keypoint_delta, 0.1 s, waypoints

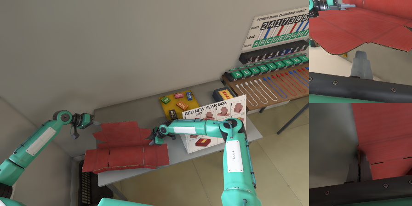R -80 1054 500, -51 85 -8, 8 -4 -100, 2. L -354 818 508, 64 73 22, -76 65 6, 0. Base. Camera 1872, -4 78 62, 100 5 0

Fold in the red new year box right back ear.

R499501495503501495502502504 L501496484501500499501500499 B500500500
